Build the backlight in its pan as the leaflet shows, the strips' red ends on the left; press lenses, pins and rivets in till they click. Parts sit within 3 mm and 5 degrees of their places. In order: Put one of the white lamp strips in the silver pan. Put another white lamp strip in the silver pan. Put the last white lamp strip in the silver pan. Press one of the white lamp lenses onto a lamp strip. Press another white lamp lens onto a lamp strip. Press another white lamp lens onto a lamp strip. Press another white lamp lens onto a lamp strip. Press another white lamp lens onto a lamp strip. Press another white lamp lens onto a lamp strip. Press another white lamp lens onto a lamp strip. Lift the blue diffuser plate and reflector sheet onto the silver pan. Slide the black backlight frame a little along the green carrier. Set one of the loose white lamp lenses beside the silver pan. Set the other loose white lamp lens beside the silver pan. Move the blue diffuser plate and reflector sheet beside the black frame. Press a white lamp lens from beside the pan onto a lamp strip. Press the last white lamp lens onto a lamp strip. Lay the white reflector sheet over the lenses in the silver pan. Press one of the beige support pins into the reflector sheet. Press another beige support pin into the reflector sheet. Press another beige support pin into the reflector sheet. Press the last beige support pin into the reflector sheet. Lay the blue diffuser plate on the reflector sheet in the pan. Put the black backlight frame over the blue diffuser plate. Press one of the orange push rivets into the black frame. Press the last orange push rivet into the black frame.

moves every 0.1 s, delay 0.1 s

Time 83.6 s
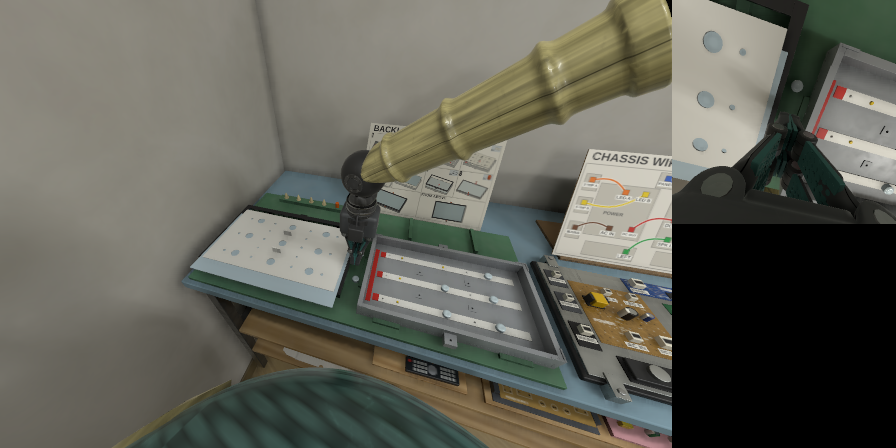C542 R508608346500600501596500473000e586480287 E530542

R502501501
R503504502499500501500
R502509501
R501515500
R499520499
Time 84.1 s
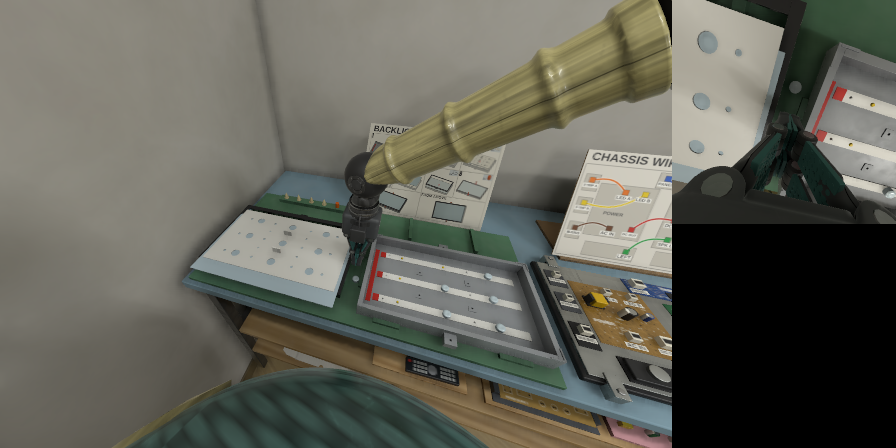C542 R509610347499600500596501473000e587482288 E530542

R499521500
R500518500e495507509
R500512499e498505506
R498505494e497499500
R496501488e496495496
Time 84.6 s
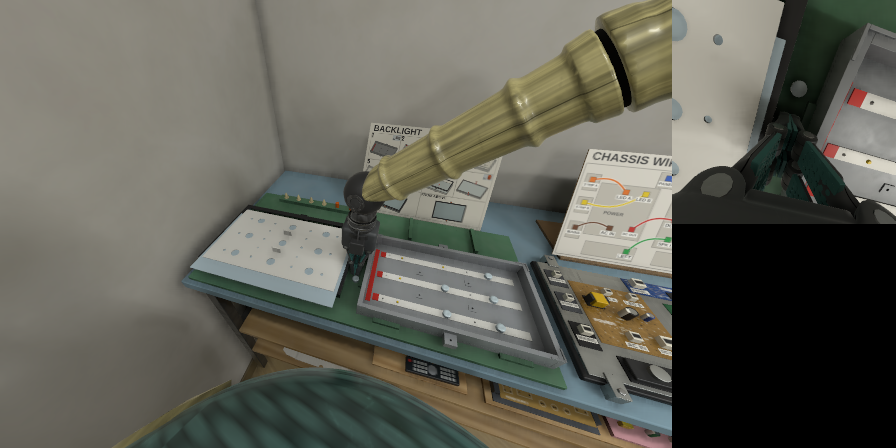C542 R509620347499600500596501473000e584485293 E530542

R495500483e496493495
R495500483e496493494
R495499483e496493494
R495499483e496493494
R495500483e495493495
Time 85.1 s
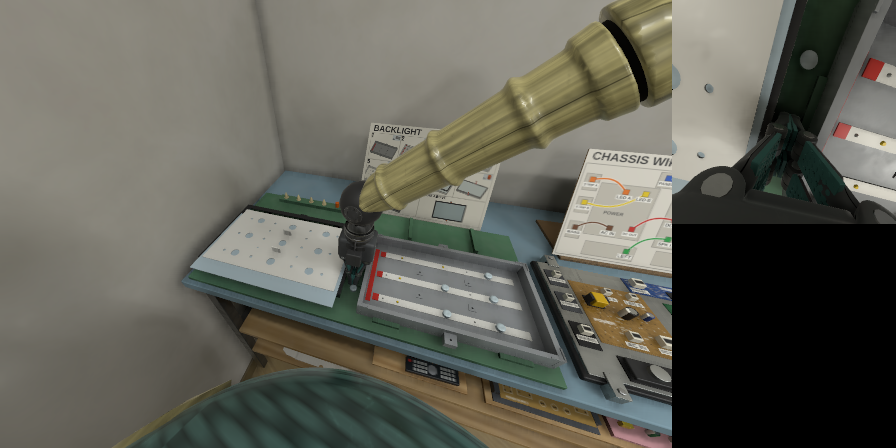C542 R507620338499600501596501473000e581481290 E530542

R495501482e495494495
R496500483e495494494
R495500483e495494494
R495500483e495494495
R495500483e495494495
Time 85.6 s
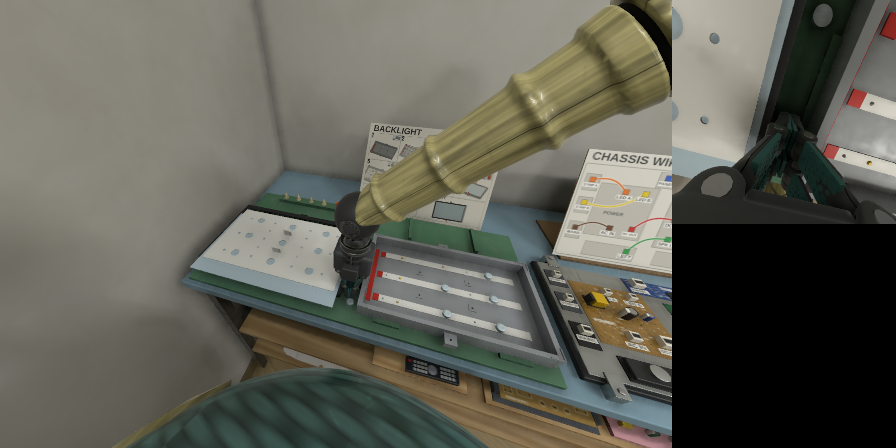C542 R504620329499600501596501473000e578477287 E530542

R495499484e495494495
R496498485e496494495
R498489493e504495492
R500480497500500500524e512495488
R498476487e512490481
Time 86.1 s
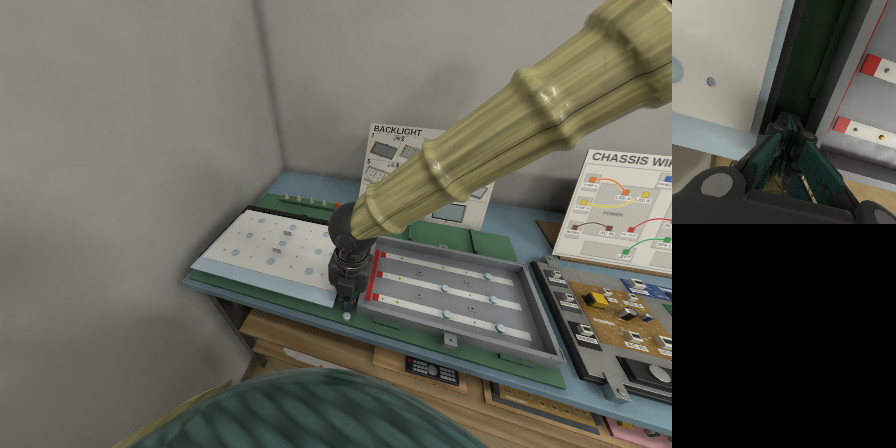C542 R502619321499600501596501473000e576474283 E530542

R496478473e506486477
R494486469e501487480
R496494474
R498499486
hold
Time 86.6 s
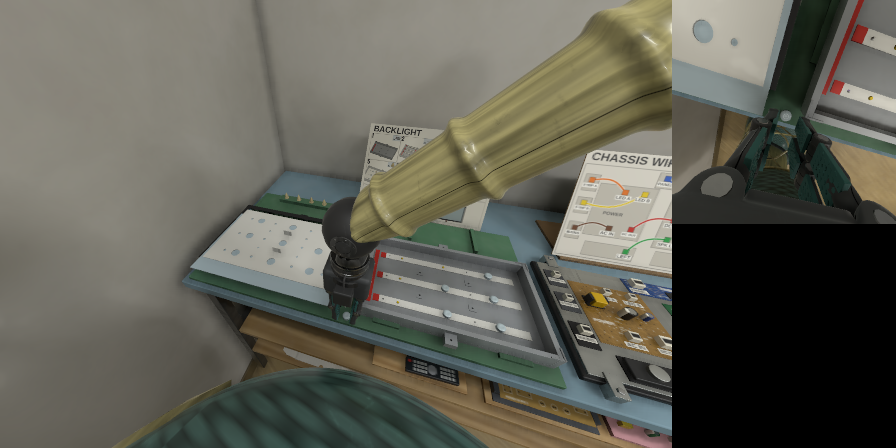C542 R500609310499600501596501474024e578467273 E530542

hold
hold
R499506500499501500500
R499513499
R499519500
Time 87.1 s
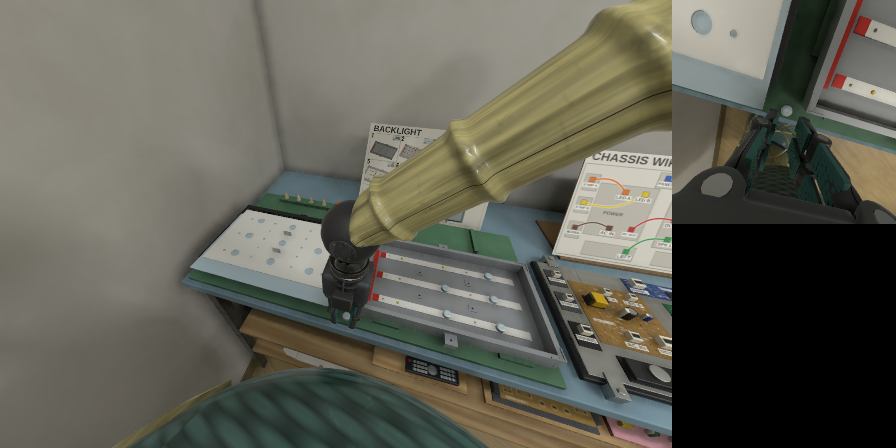C542 R500610309499600500596501473024e578468273 E530542

R500521500e486505513
R500517499e489505511
R500511500
R500506500
hold
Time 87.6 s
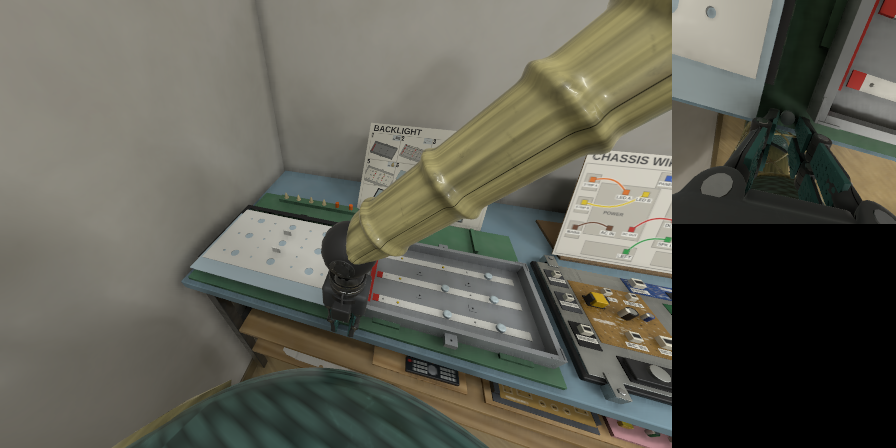C542 R500620308499600500596501473024e571470279 E530542

hold
R500499500500500500484
hold
hold
hold
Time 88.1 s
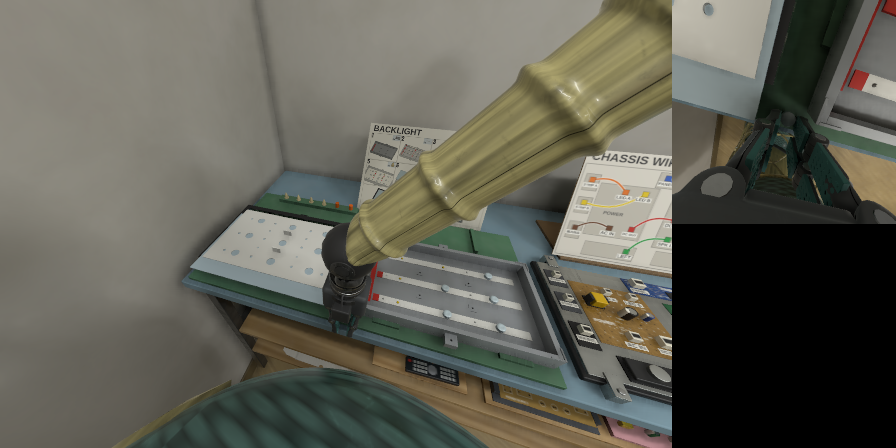C542 R500620308499600500596501473017e571470279 E530542

hold
hold
R499490500
R499477500
R500462500501499499500e525492477
R505455502e533494474
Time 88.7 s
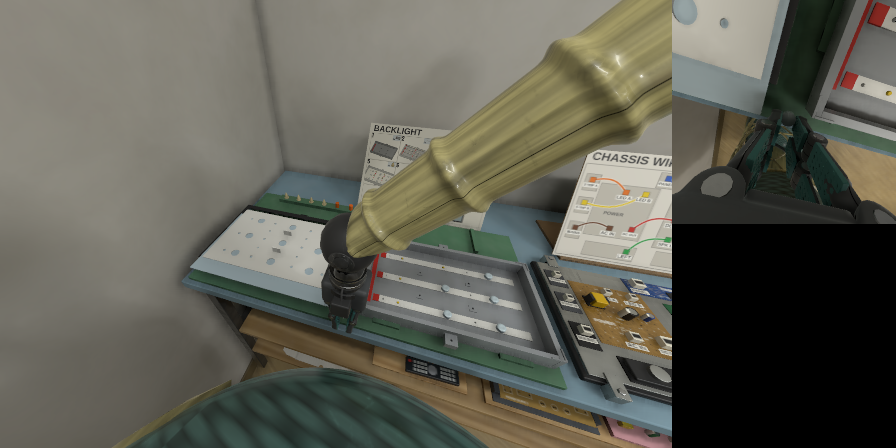C542 R500613308499600500596501473017e574468276 E530542

R521467510
R537485519
R546499525e542514493
R549503525e541516494
R549505524
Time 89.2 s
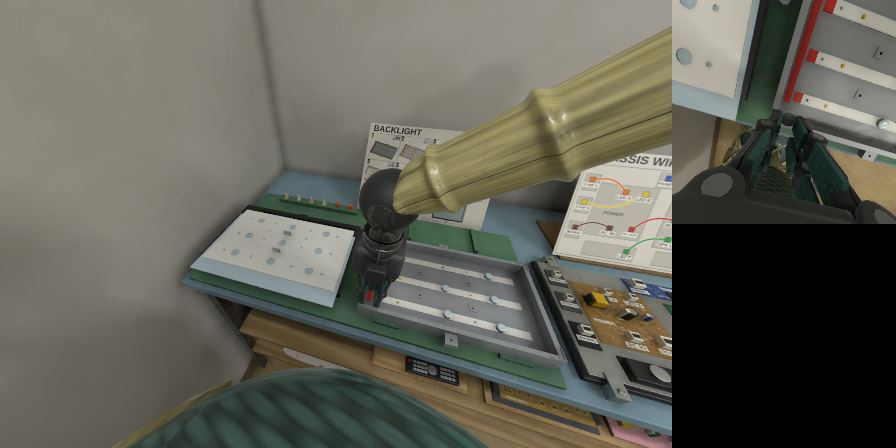C542 R516602317499600500596501473017e595470266 E530542

R549505525
R549505525e532515493
R550505525e533517493
R550505525e529517493
R549505525e526516493
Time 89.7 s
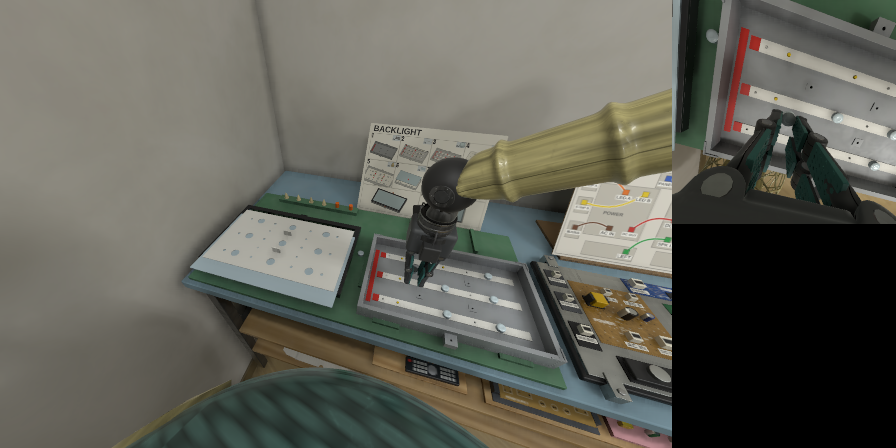C542 R543604331499600501596501473017e615479262 E530542

R549506525e524516494
R546508524e522516496
R533518517
R517526509
R505523503
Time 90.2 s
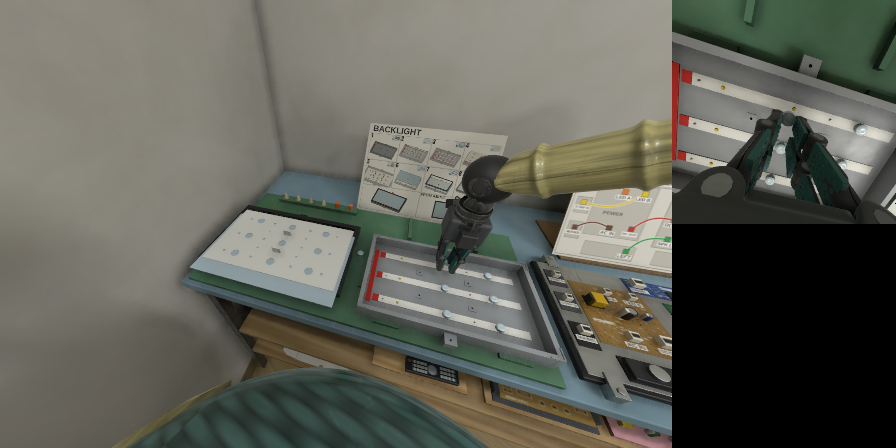C542 R566611342499600500596501473017e627488260 E530542

R501512501
R500505499
hold
hold
hold
R501501500
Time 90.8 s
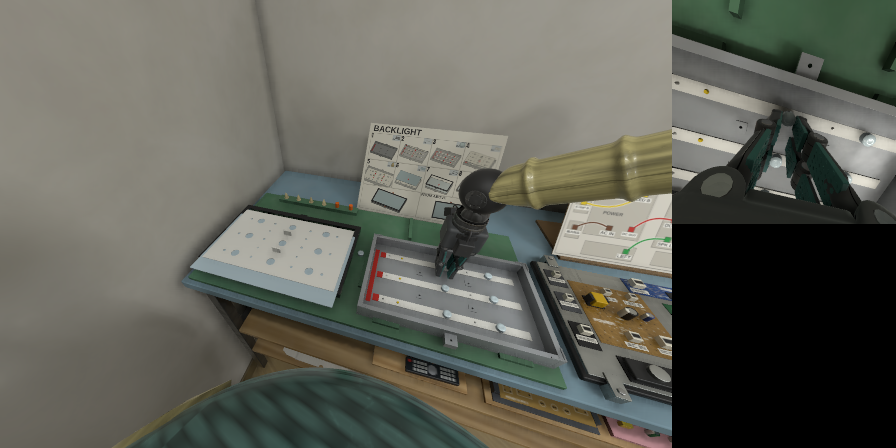C542 R567616342500600501596500473017e627490263 E530542

R503503500500500501500
R502503500
R501502500
R500503500e502504502
R499505500
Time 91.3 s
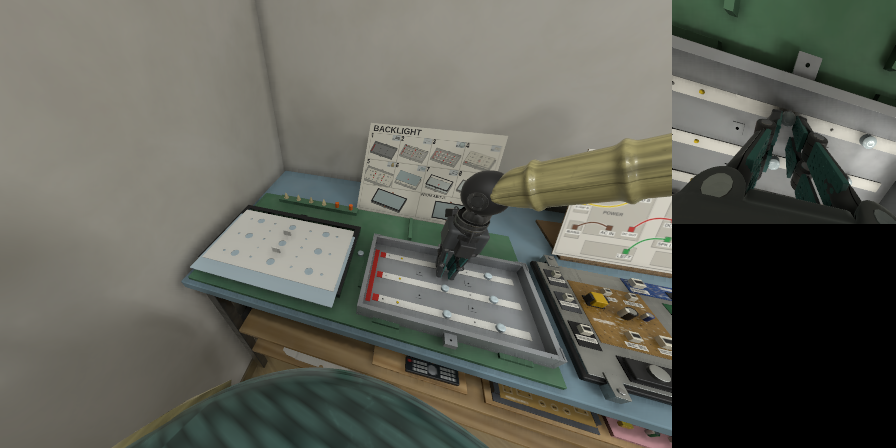C542 R567617342499600501596501473017e628491263 E530542

R500507500
R500509500
hold
hold
R500504500
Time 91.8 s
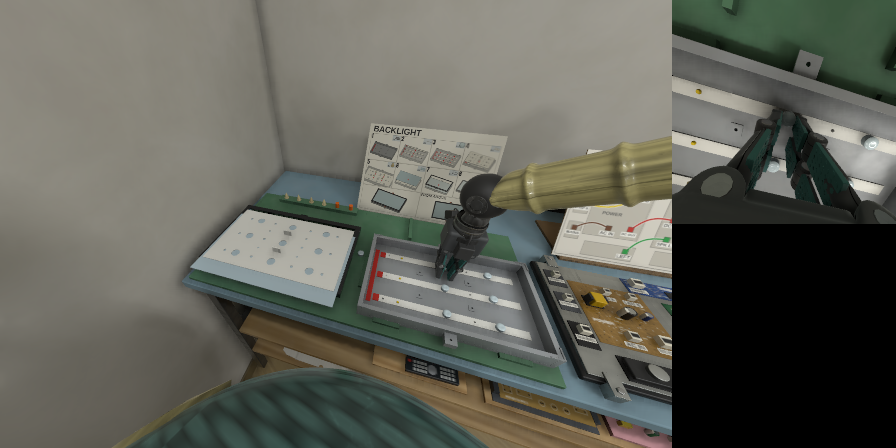C542 R568618343500600502596501473017e628491264 E530542

R499500500498500500510
R499500500499500500506
hold
R500500500
R500498500
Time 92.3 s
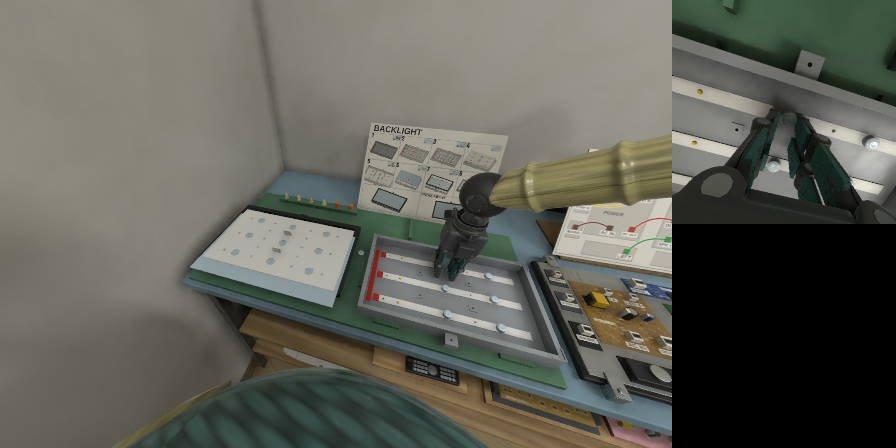C542 R567618342500600501596501473023e628491264 E530542

R500490500
R498481500e502496491
R487476502e496493496
R474477505e486490505
R460486508e476489517
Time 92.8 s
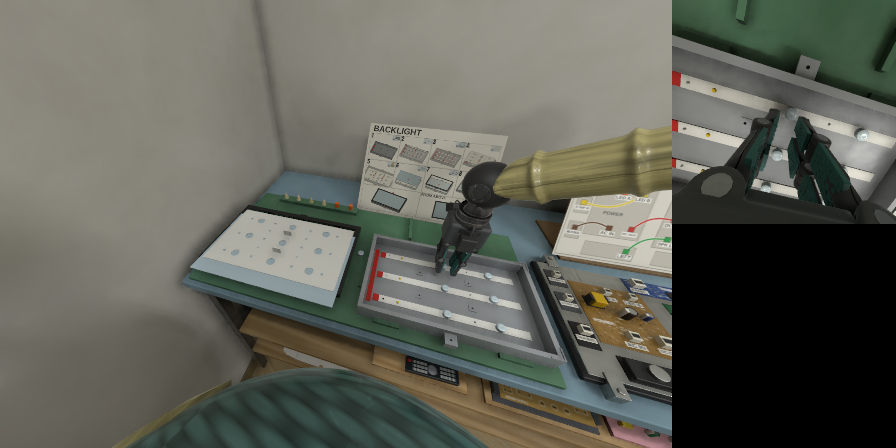C542 R565611343499600501596501473023e627489262 E530542

R452496509499500500477e469492527
R449501509e466494530
R448502508e466495529
R448502508e465496528
R448502509e464497527
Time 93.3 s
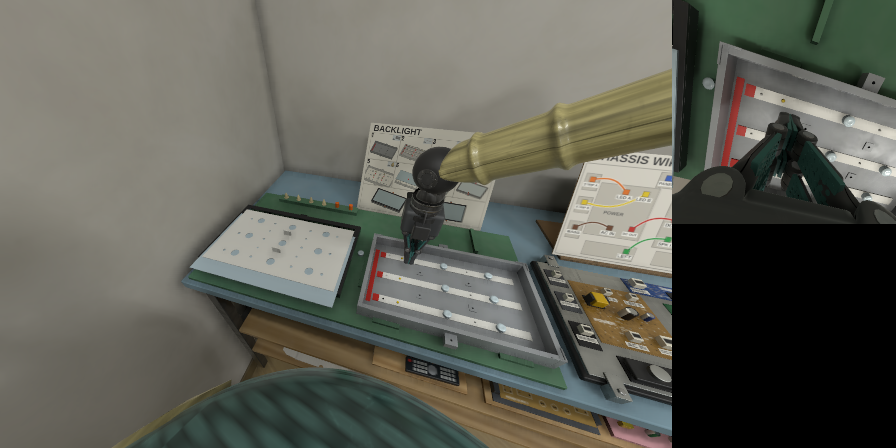C542 R540607347500600500596500473000e610484275 E530542

R449502510e464499526
R452501509e466500523
R462501506e474500517
R475501504e483501511
R488501502e492501505
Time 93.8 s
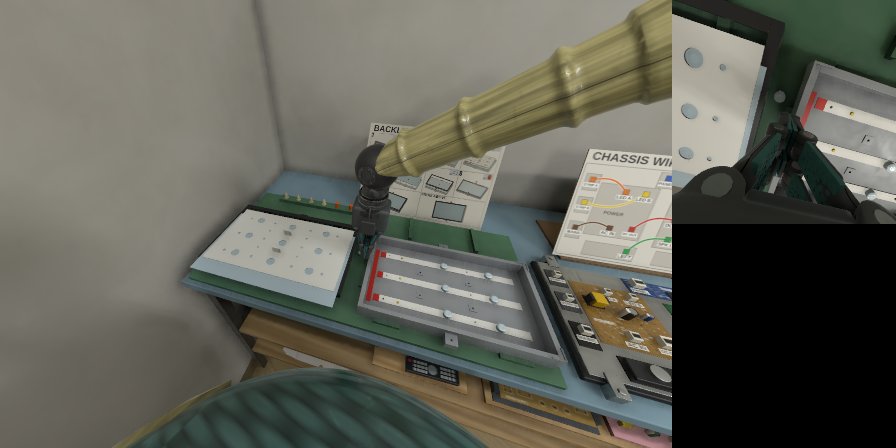C542 R514608351500600500596500473000e591483288 E530542

Re499500501
hold
R500500500
R499500499
R498501496501501500500
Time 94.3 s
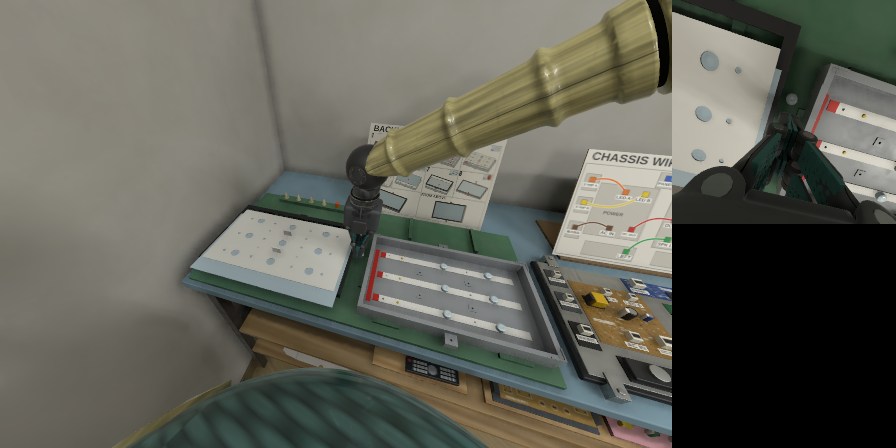C542 R510608352499600500596501473000e589484289 E530542

R498503492
R498503490
R498504491
R498508495e500503503
R499514498
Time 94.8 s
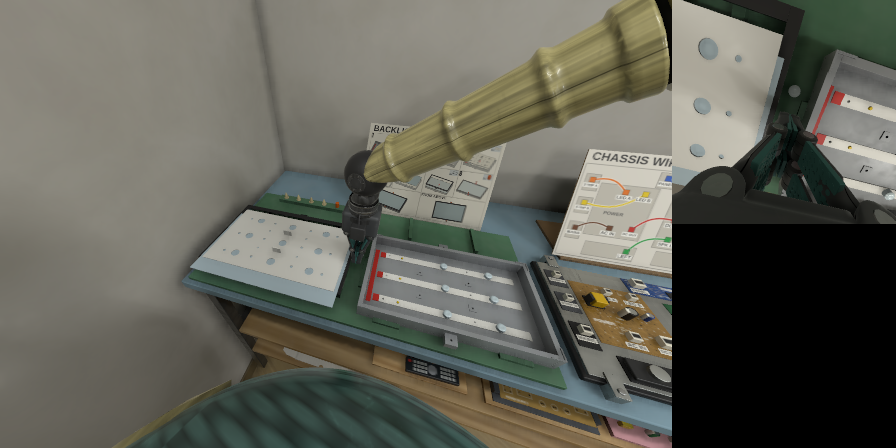C542 R509610348499600501596501473000e587482288 E530542

R500519500
R500521500
R499517500
R500511501
R502505507
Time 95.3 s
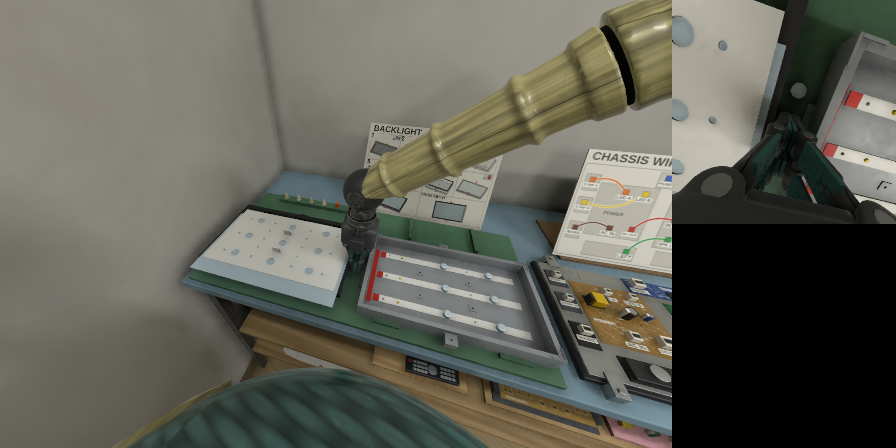C542 R509619347499600501596501473000e585485293 E530542

R504501512e506507506
R504500516
R505500517
R505500517
R505499517
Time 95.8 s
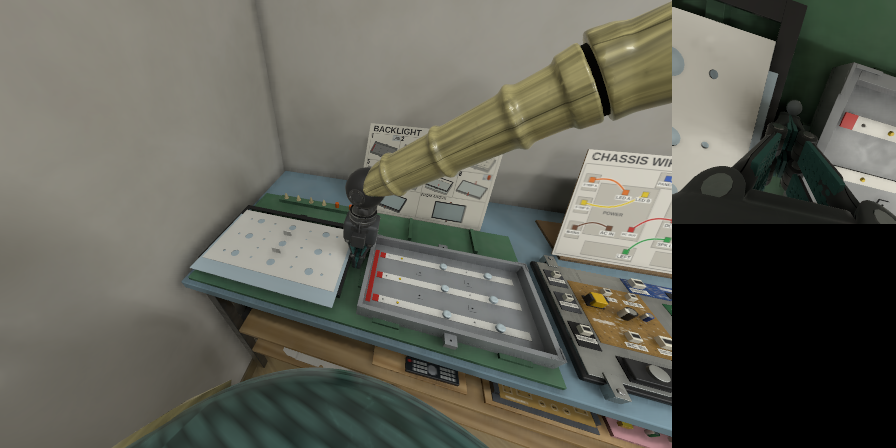C542 R511621354499600501596501473000e586489296 E530542

R505500518
R505500518e505510506
R504500517e505510506
R505500518
R505500517
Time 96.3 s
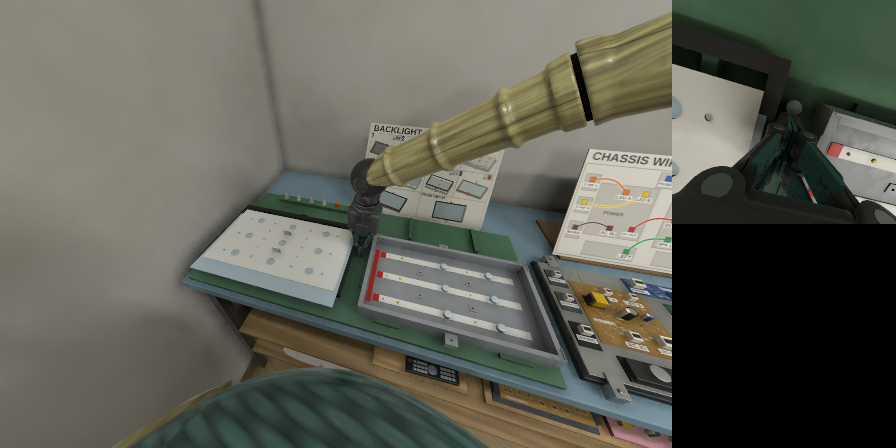C542 R514620364499600501596501472000e588493299 E530542

R505500517
R505500517
R504498514
R501491507
R499483500500501500524e505495494
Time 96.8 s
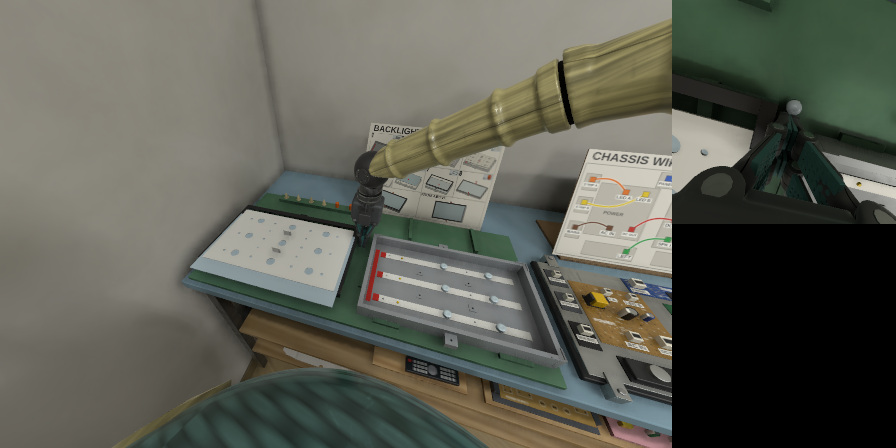C542 R517620373499600501596501472000e588496302 E530542

R501477500500504500500
R503477504500508500500
R504485508500513500500
R504495510500516500500
R505499511500517500500e494498500
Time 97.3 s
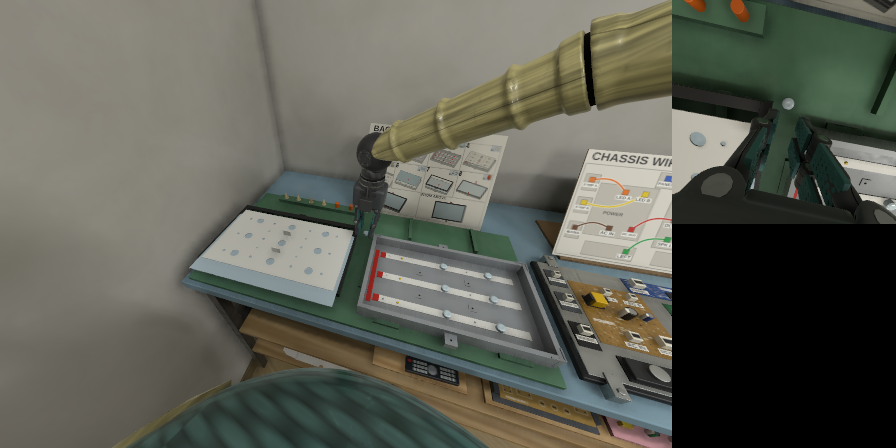C542 R518610375499600501592501461024e588492298 E530542

R506499511500517500500
R506498510500517500500
R506498510500517500500
R506499510500517500500
R505500509500516500500e493498501
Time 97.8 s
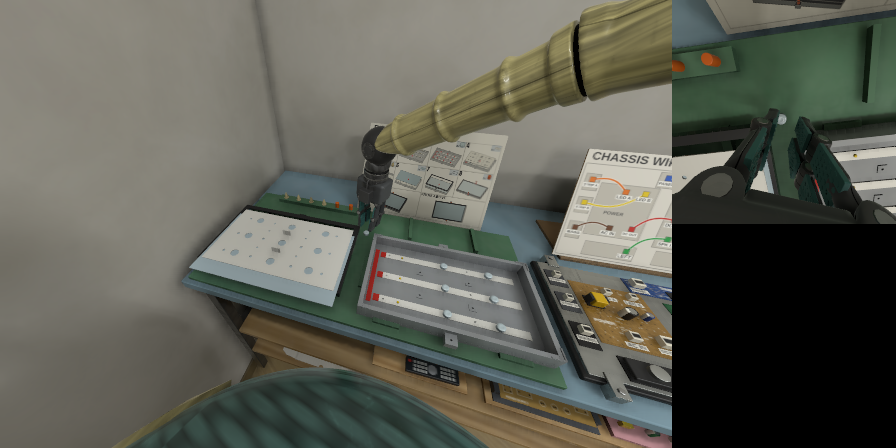C542 R521609381499600501575501433024e584490298 E530542

R504499507500513500500e496499501
R503499505500509500500
R501499503
hold
R500500500
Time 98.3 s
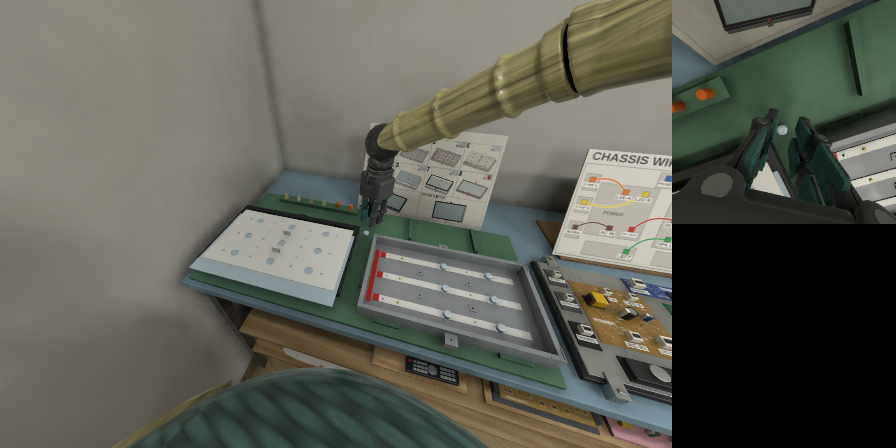C542 R523609384499600500559501419024e581489299 E530542

hold
R500501499
R500506498
R500512498
R500518498
R500522499
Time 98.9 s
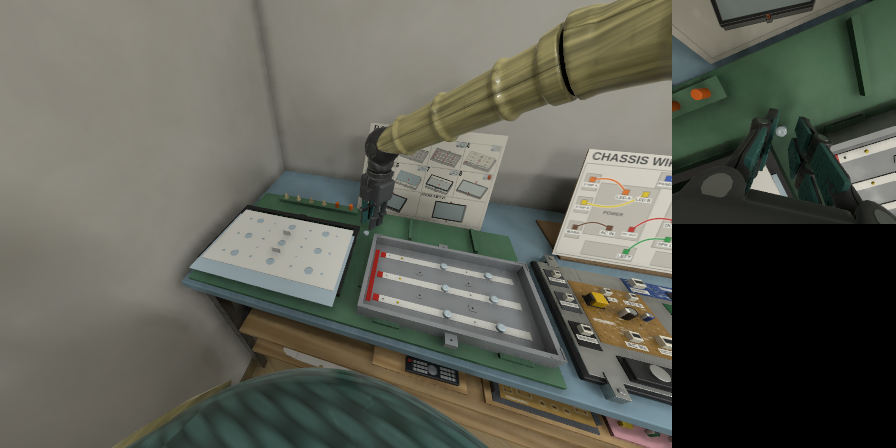C542 R523612384499600501559501420024e581490299 E530542

R500519500e500509509
R500512500
R500505500500499500500
hold
hold
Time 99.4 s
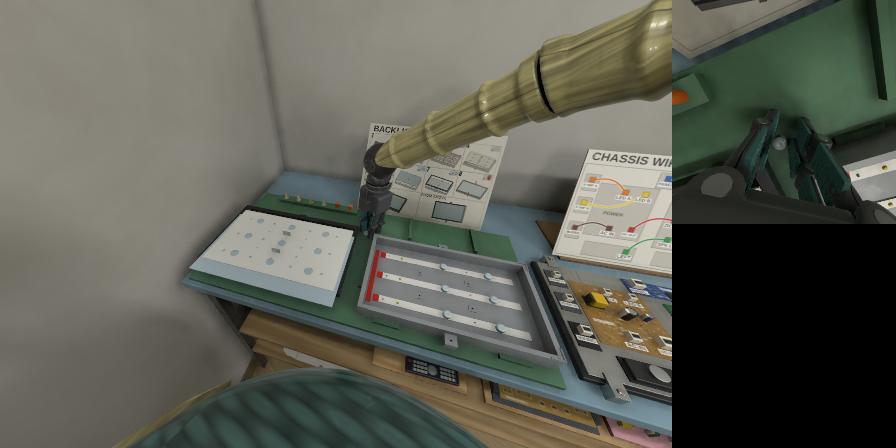C542 R523620383499600500560501420024e580494303 E530542

R500500500500500500484
hold
hold
hold
hold
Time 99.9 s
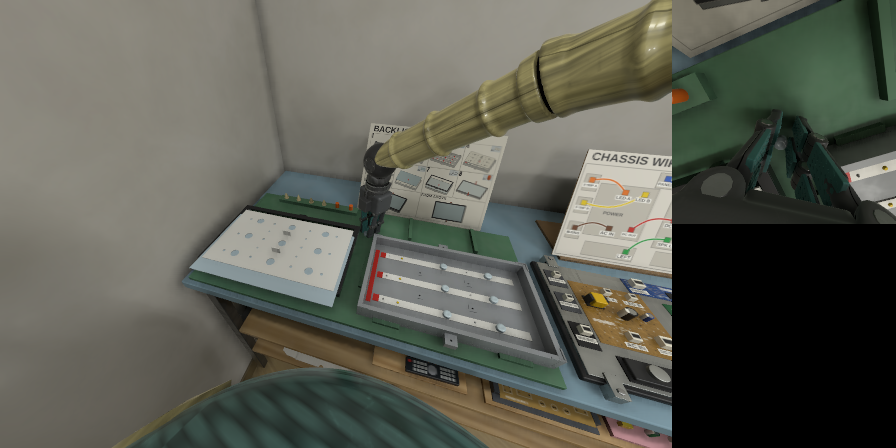C542 R523620383499600500560501420017e580494303 E530542

hold
R500491500
R500480499
R502468492e506485484
R503464483e509480477
R506476468e511478473
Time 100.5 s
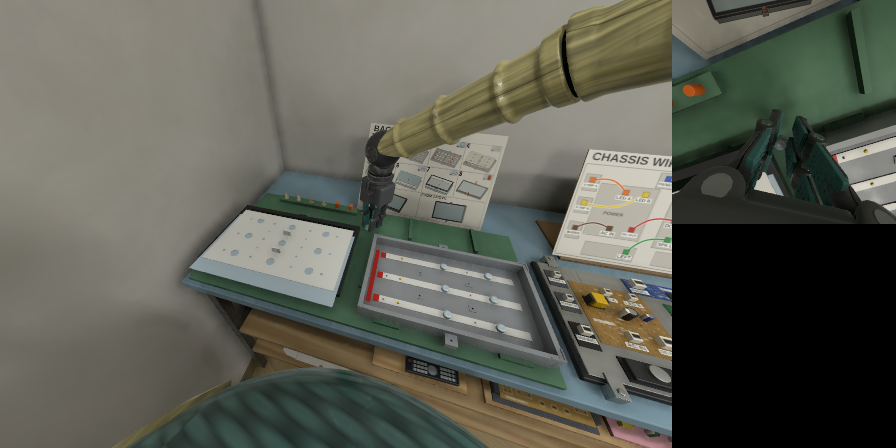C542 R523610381499600501560501420017e582490299 E530542

R509492455e512479471
R510500450e512480470
R510501449e511481470
R510500449e511481470
R510500448499501499500e510482469
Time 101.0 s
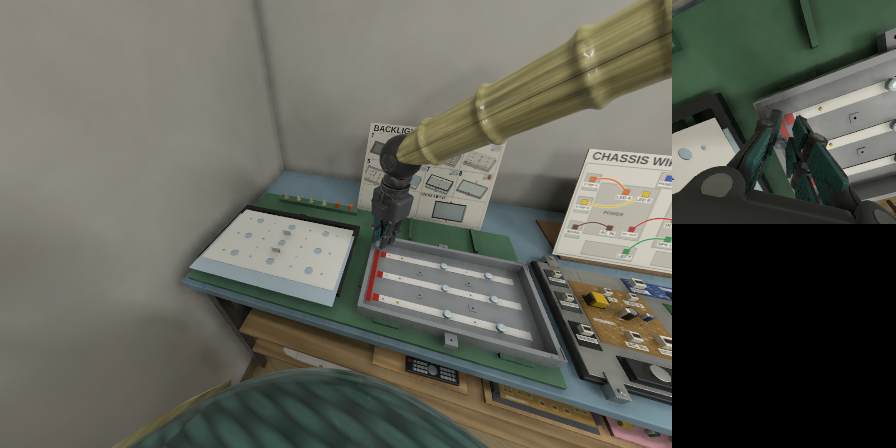C542 R528606356499600501560502420017e588477282 E530542

R510501449e509483469
R510501449e509484468
R510502449e508485468
R509505453500500500500e505488472
R506515470e499495491
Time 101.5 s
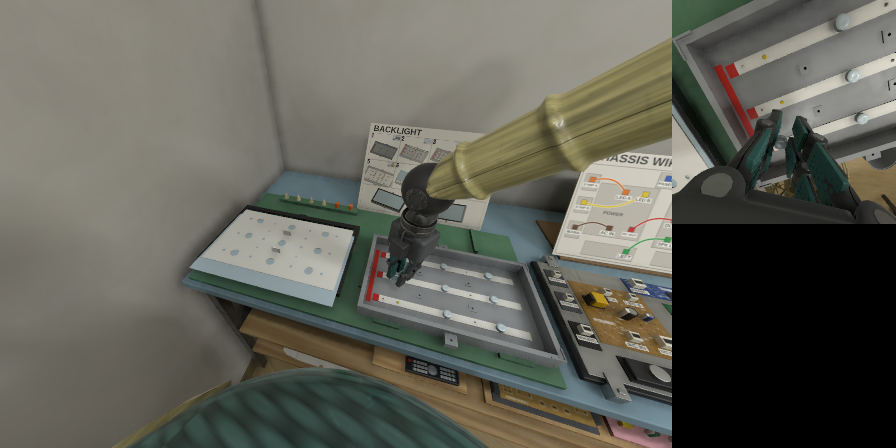C542 R534607328499600502560502420017e592468264 E530542

R502524488e493502511
R500521498e492504515
R500511500e495503508
R500503499e498501503
hold
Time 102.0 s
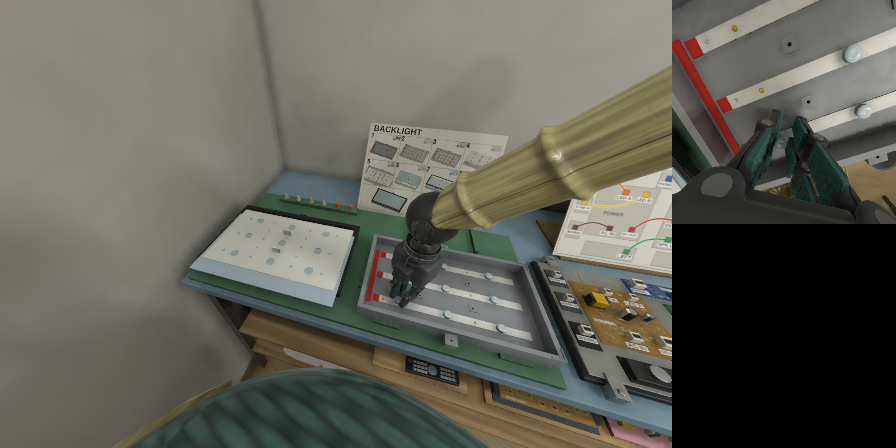C542 R535616323499600501560501420017e590467265 E530542

hold
hold
R501501500500499500500
R501502500
R501503500500499499500
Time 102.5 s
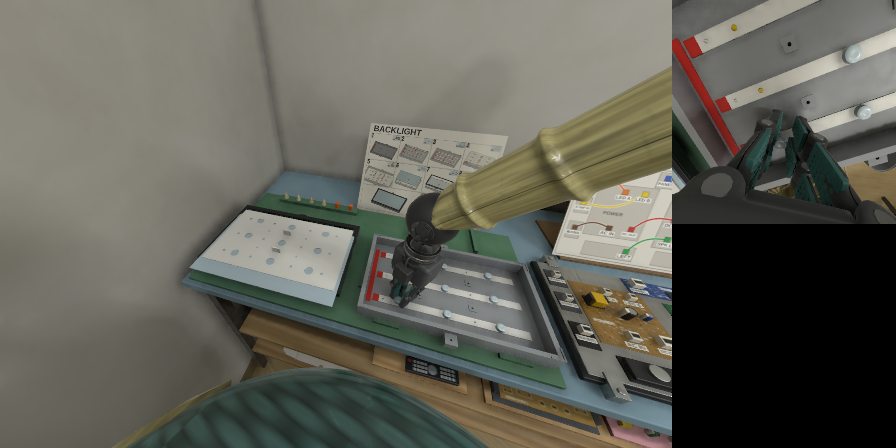C542 R535616323499600501560501420017e590467266 E530542

R500503500
R499503500
R500504500
R500507500
R500509500
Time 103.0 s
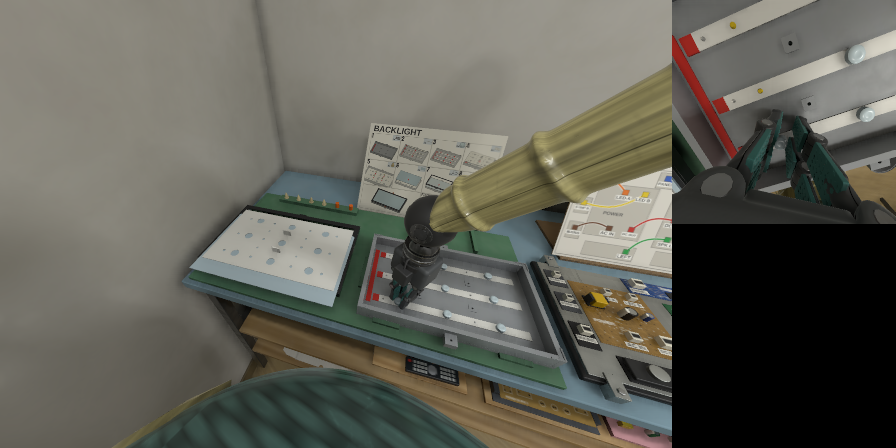C542 R535617323500600501561501421017e589468267 E530542

R500509500
hold
hold
R500504500
R500500500500500499510
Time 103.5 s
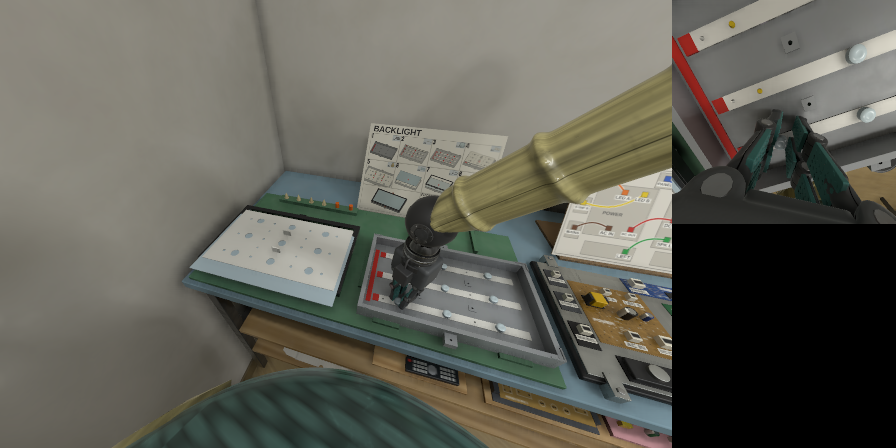C542 R535618323499600501561501421017e590468267 E530542

R500500500500500499506
R500500500
hold
R500498500
R500490500e507498492
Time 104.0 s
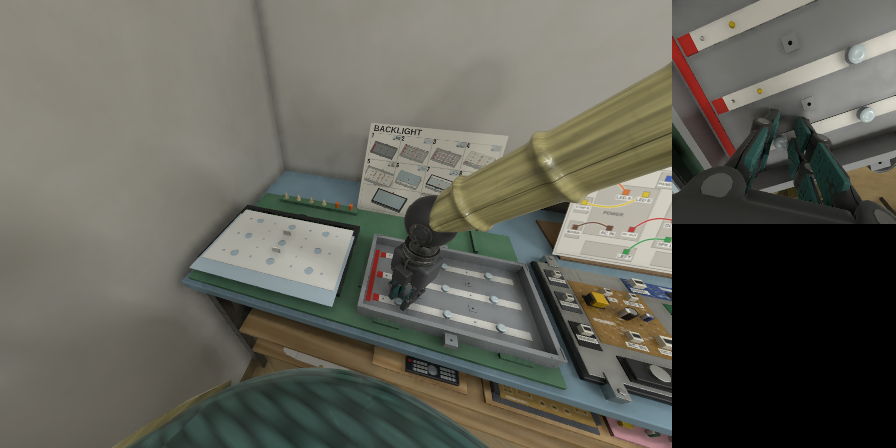C542 R535617323500600501561501421023e588468267 E530542

R500481500e513497485
R504475505500496500500
R509474511500491500500
R513482517500486500500
R516492520500483500500e530516503
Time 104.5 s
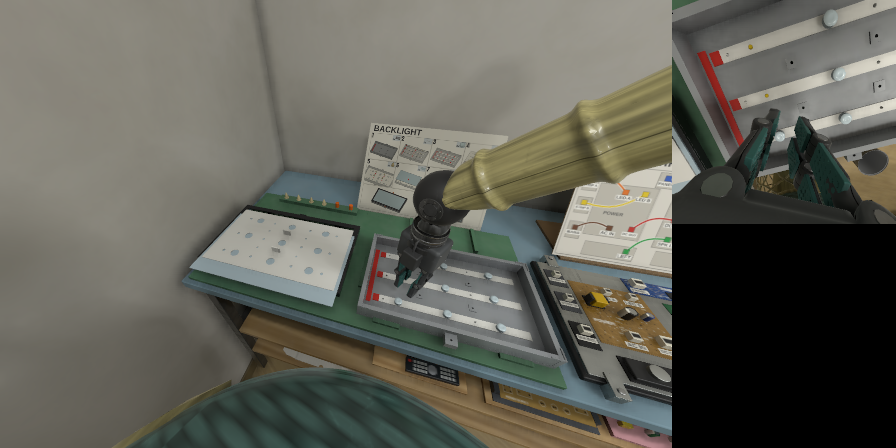C542 R538606326500600501568501427023e596467260 E530542

R517497522500482500500e530520508
R517498522500482500500
R517497521500482500500
R516496521500482500500
R516497522500482499500e520518506
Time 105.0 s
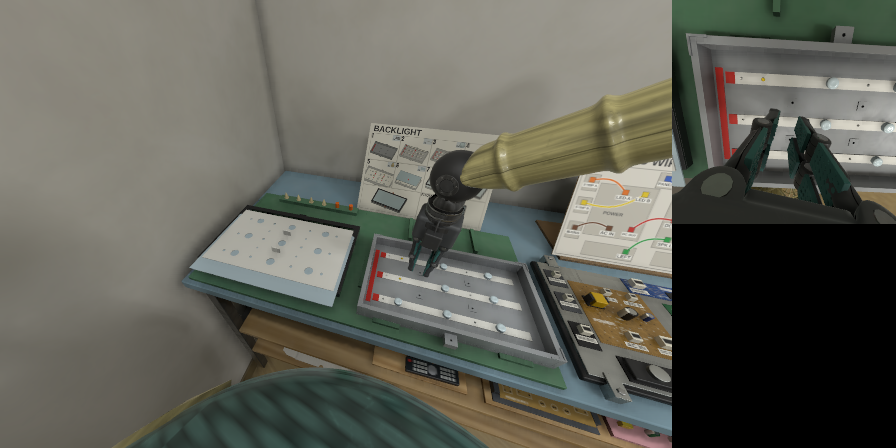C542 R548604338499600501589501454023e612477262 E530542

R517497521500483499500e519518506
R517497521500482500500e518517505
R516496521500482500500e517517506
R517496522501482500500e515517506
R517497522501482499500e514516506
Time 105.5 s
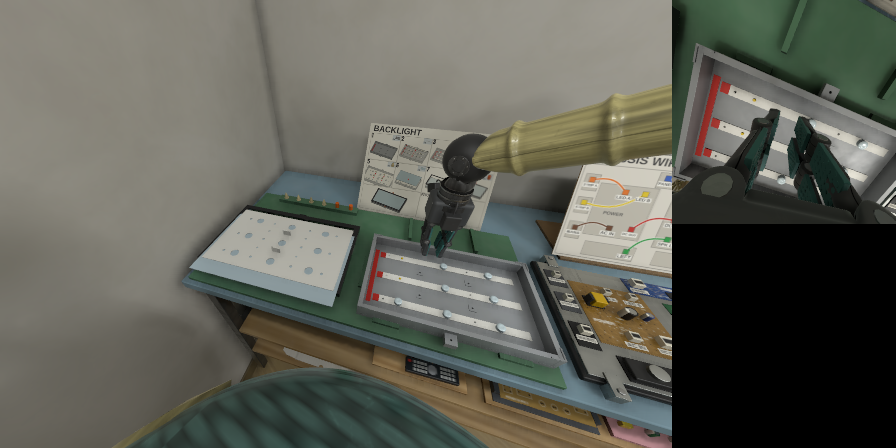C542 R557602350499600501599501487023e622487266 E530542

R516497521500483499500
R516496522500483500500
R517497522500482500500
R517497521501482500500e511516505
R516496521501482500500e510517506
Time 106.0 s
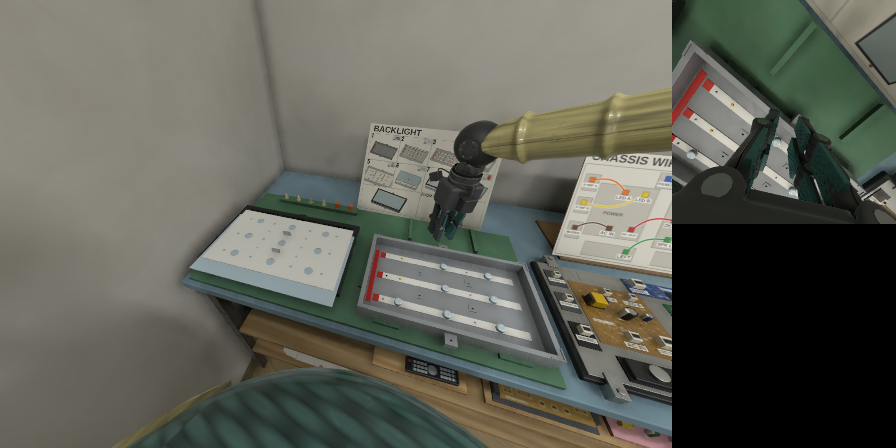C542 R567600362500600501598500521023e629496269 E530542

R516497520500483499500e508515507
R513498516500487499500
R508498511500492500500
R503498505501496500500
hold
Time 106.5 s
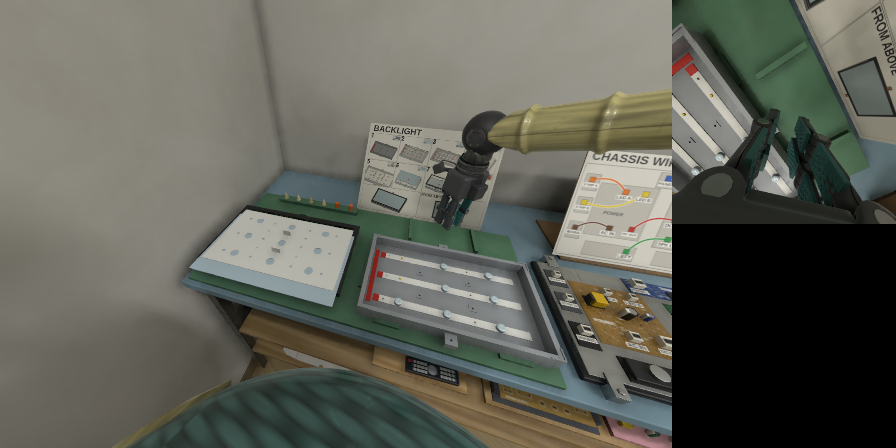C542 R574598370500600501590500544023e633503272 E530542

R500500500
hold
hold
B497500506
B492500516
B486500527
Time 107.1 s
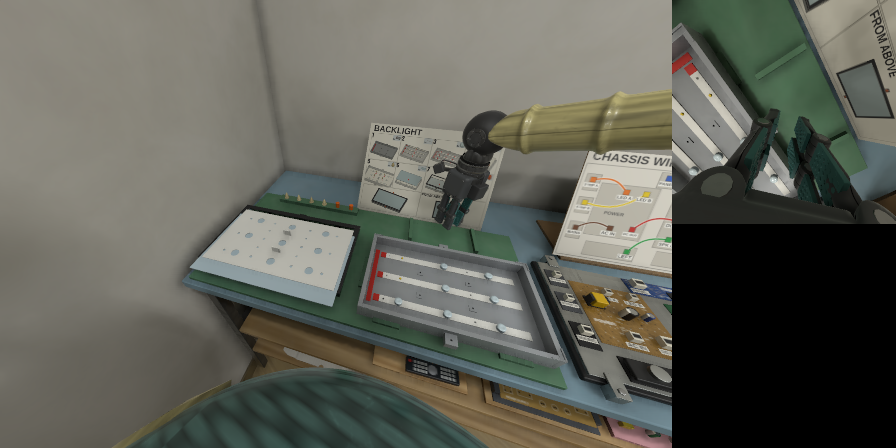C542 R574598370500600501590500544023e633503272 E530542

R497499500 B480499538
B475499548
B471499555
R499500500 B466498564
B463498570
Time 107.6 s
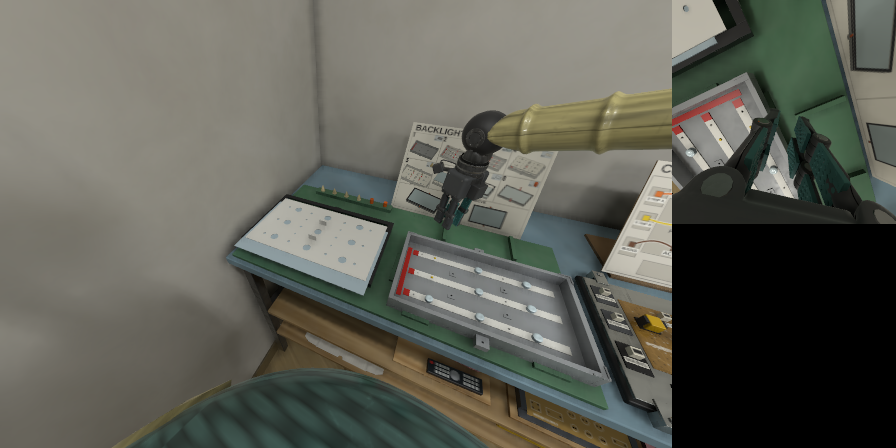C542 R573598370500600501590500544023e633503272 E530542

B461497573
B459497577
R499499500 B459497576
B459497576
R500500500 B460497574
